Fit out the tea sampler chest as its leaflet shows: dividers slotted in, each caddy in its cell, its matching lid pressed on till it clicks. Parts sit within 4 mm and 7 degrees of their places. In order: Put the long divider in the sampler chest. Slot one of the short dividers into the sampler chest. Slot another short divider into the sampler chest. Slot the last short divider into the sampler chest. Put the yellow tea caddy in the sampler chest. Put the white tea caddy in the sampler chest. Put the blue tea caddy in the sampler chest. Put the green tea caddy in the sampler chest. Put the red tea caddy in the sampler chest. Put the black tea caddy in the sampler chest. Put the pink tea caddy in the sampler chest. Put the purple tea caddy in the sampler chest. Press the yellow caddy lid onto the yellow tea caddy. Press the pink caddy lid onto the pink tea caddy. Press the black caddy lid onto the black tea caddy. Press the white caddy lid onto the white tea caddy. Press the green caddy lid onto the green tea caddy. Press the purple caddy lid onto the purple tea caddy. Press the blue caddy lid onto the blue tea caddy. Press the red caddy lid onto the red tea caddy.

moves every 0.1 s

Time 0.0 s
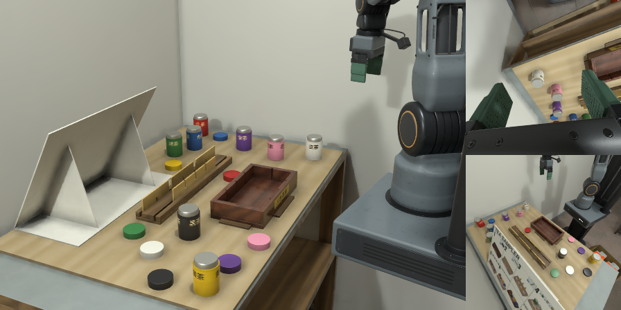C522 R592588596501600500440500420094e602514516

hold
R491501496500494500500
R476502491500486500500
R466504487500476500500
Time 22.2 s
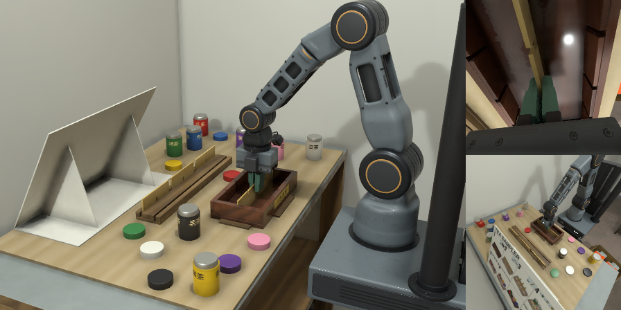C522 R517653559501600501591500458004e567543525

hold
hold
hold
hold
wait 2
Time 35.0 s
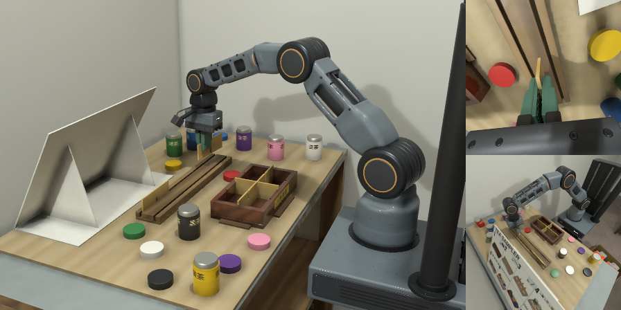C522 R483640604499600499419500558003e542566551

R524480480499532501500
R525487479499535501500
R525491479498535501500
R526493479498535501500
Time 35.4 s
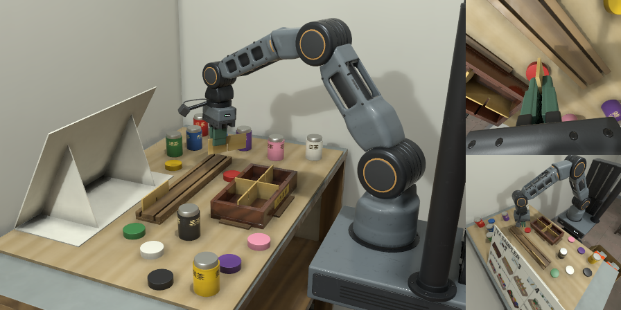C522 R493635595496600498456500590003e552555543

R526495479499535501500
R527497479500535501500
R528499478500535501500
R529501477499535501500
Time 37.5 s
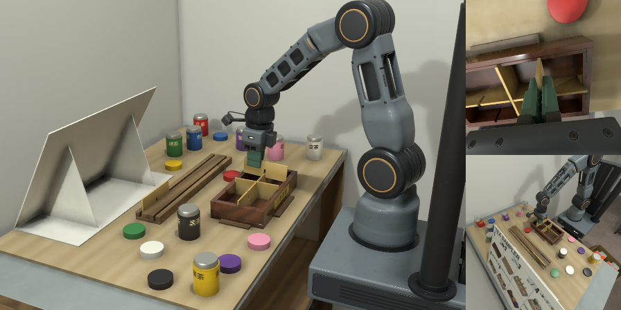C522 R517643576493600504542500591003e570542528

R501506500
R500509500498500497500
R499511501497500494500
R498513501498500495500
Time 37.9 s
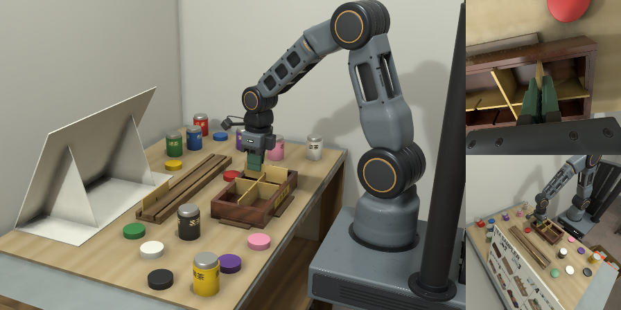C522 R517646576497600501542500591003e567544530

R499514500
R500513500
R500512500
R500507500
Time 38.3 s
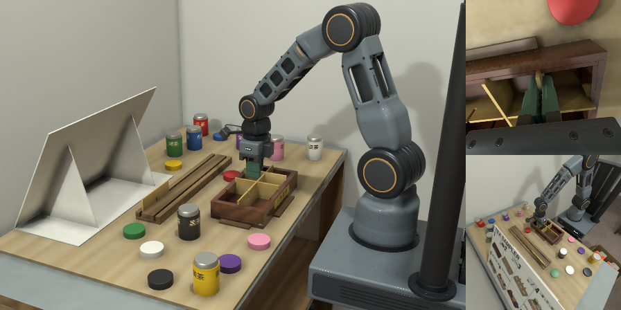C522 R516652576499600501542500591003e564545533

hold
hold
R500500500
hold
hold
hold
R500500500500500500517
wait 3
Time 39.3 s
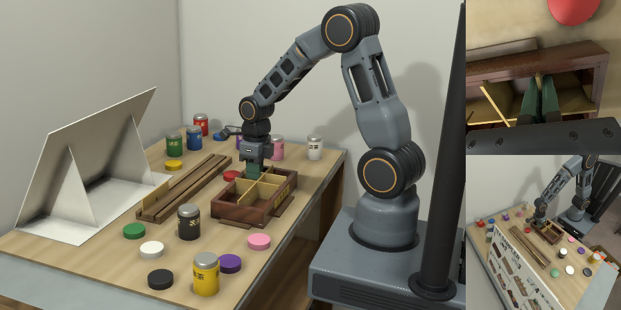C522 R516652576499600501542500591008e564545533

hold
hold
hold
hold
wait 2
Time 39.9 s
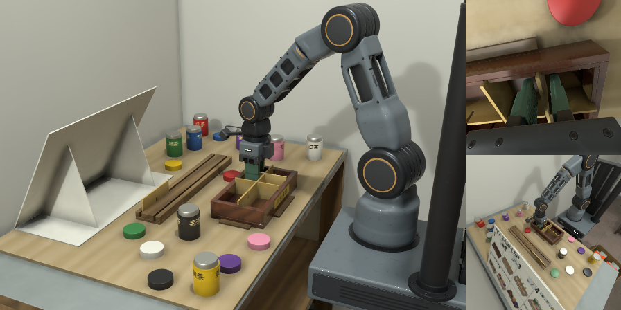C522 R516652576499600501542500591020e564545533

R500487500
R497475498500498500506
R482471490500487500500
R465477482500475500500
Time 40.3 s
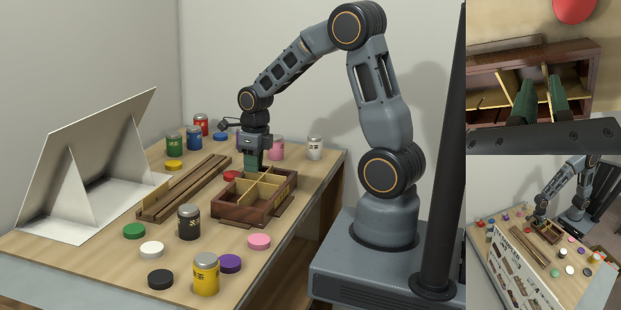C522 R514644574498600501536500593024e566544530

R455484478500467500500
R454490477499465500500
R454495476499464500500
R454497476500464500500
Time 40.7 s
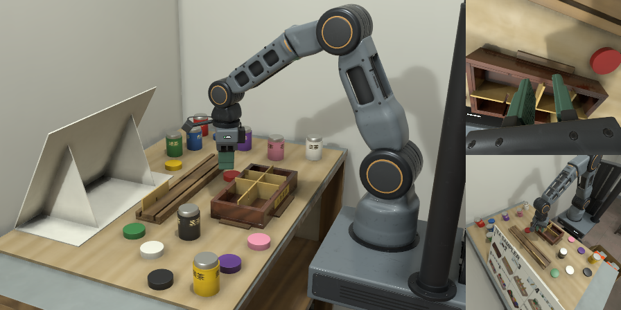C522 R497639566499600500494500600026e558546528

R453498475500464500500
R452500475500464500500
R450501475500464500500
R449502474500465501500
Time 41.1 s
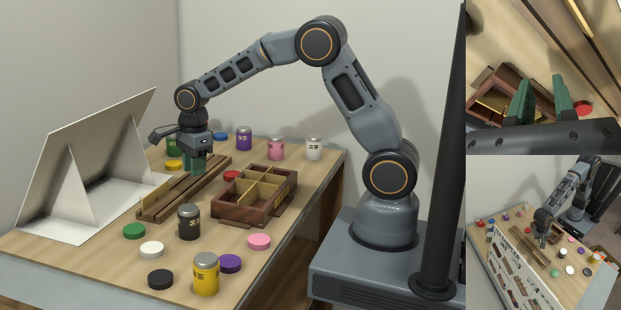C522 R475639555500600500439500580026e546552527

R447504473499467501500
R448505473499470500500
R454507477500477500500
R464507482500486501500
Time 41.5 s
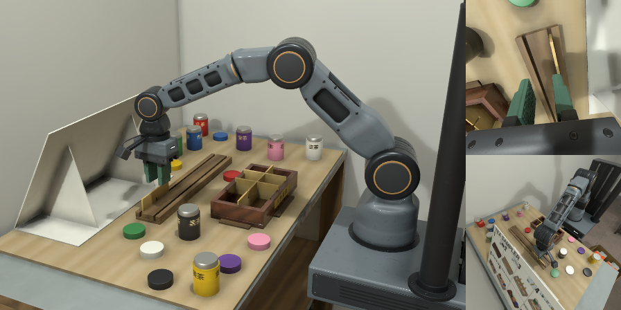C522 R454641544501600499412501547026e531564525

R480505490500493501500
hold
hold
hold
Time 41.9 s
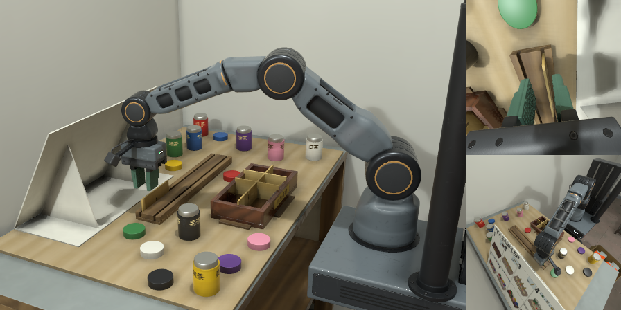C522 R448642542501600499409501541026e528568524

hold
hold
R501509506500501500500
R502518511500502500500
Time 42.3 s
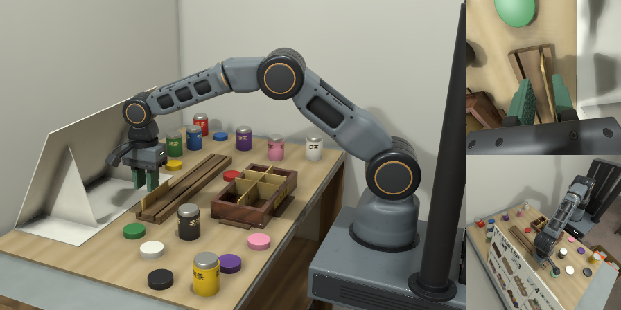C522 R449644543500600499410501543026e527568525

R502523510
R501521504500500500491
R501516500
R500511500
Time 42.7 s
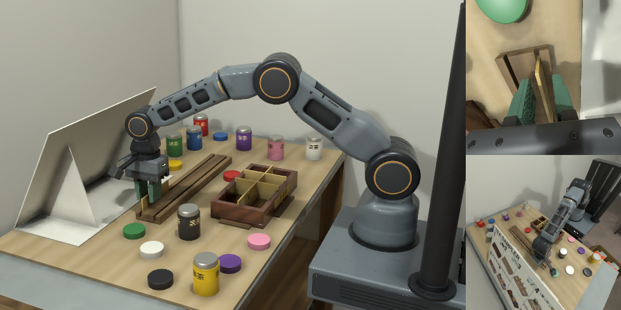C522 R449652545500600499410501543026e526571526

R500505500
hold
hold
R500500500500500500483
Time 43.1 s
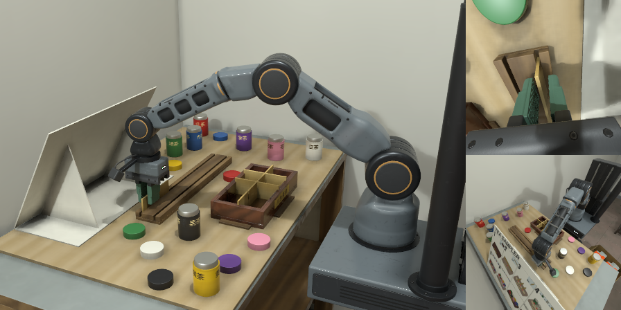C522 R449653545500600499410501543013e525571526

hold
hold
hold
hold
hold
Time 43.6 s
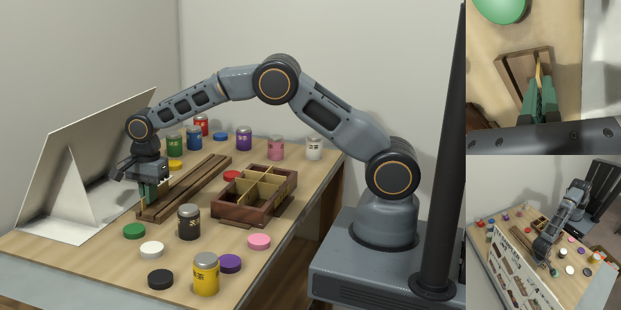C522 R449653545500600499410501543003e525571526

R501489500
R503478500500498501500
R516475500499489501500
R531480499499479500500
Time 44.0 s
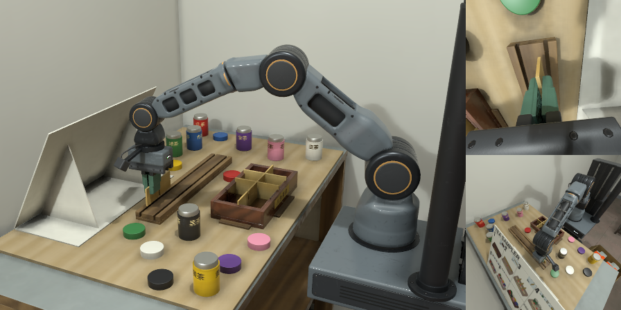C522 R453645545500600499406500533003e529567526

R541485499499471500500
R545488499499466500500
R546491499498464500500
R547492499498464499500
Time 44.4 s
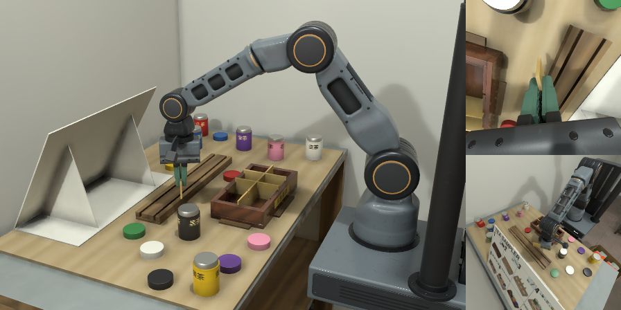C522 R472641544500600496401500486003e543554524

R547494499499464499500
R548494499499464499500
R550494499499464499500
R552494499499464499500
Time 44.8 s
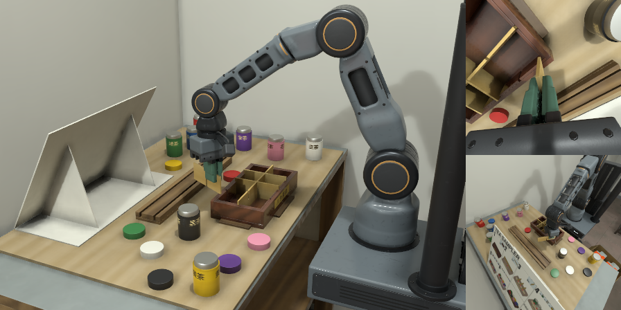C522 R492638543503600496421500438003e557545522

R555495499499465498500
R556496499500467498500
R550497499500474499500
R541498499500483499500
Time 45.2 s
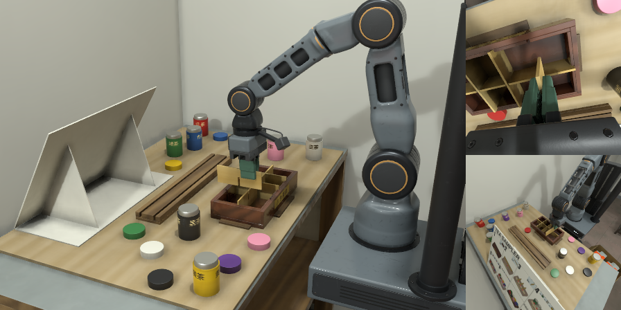C522 R514637543506600497453500412003e574540517

R523499500500492499500
hold
R501500500
R500500500
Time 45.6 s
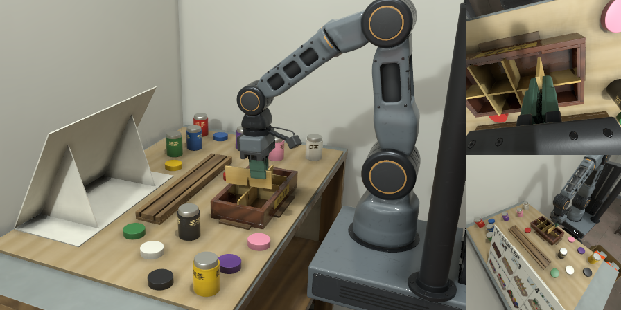C522 R518636543507600497457500410003e579539515

R500501500
R500506501500500499500
R500511501499499498500
R500512501
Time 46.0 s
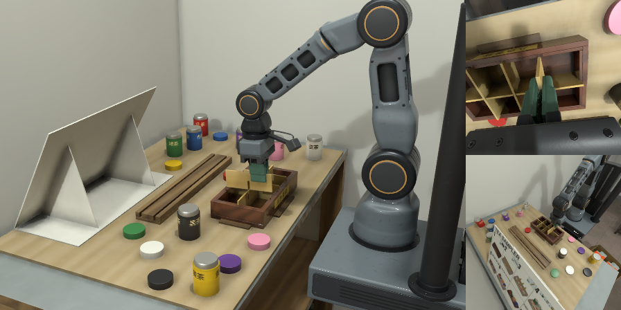C522 R518639543508600496458500409003e577539516

R500510501500500500500
R501507500
R500506500
R498504501
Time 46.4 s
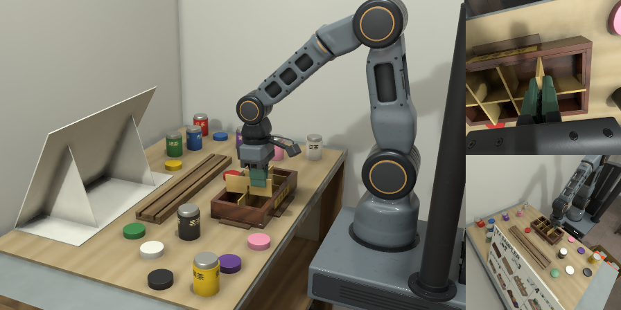C522 R518642543508600497458500409003e575540517

R497504501
R498503501
R500505500
R501508500502500503500
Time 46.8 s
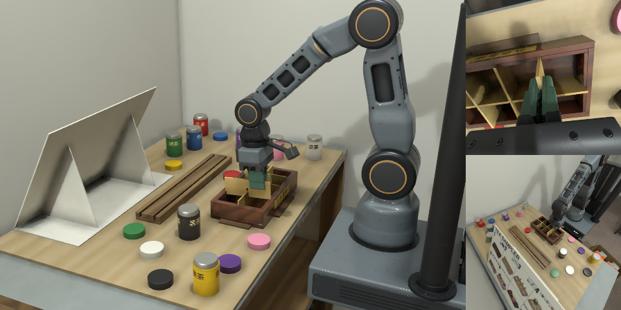C522 R517644543508600497458500409003e573540518

R502510500503500506500
R502512500
R501514500501500502500
R500514500
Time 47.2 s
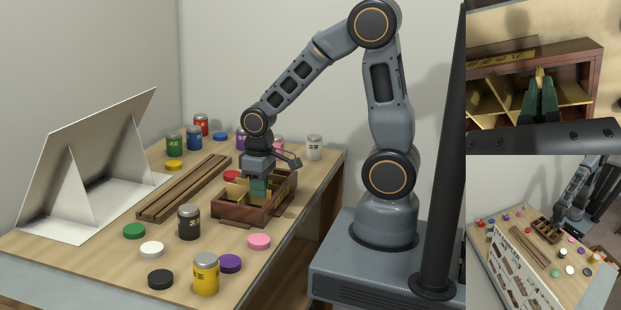C522 R518650543502600500458501409003e572540518

R500511500
R500507500
hold
hold
R501501500500500500517
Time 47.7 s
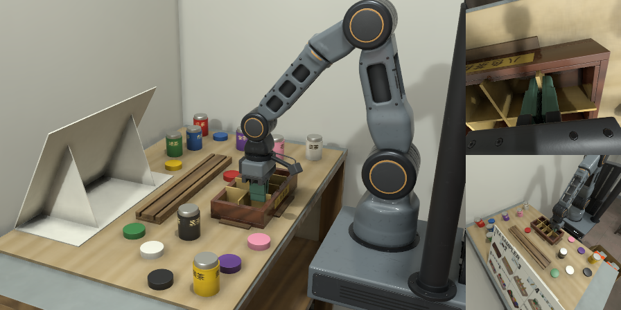C522 R518652543502600500458501409003e570541519

hold
hold
R500500500
hold
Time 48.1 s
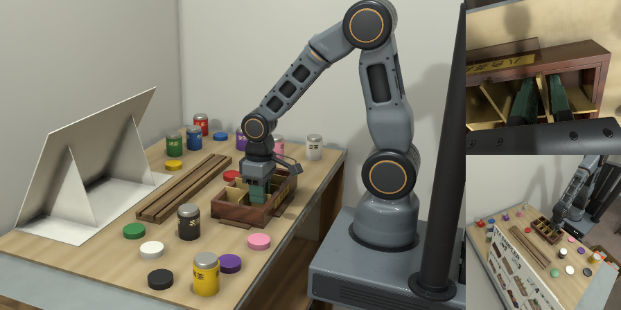C522 R518652543502600500458501409020e570541519

hold
hold
hold
R500488500500500500540
R498477496499500500540
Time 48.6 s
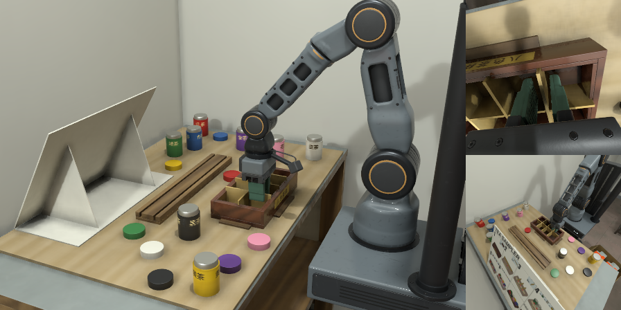C522 R518649543502600500458501409020e572541518

R492476478499500500540
R484483458500500499540
R480489447500500499540
R479492444500500500539
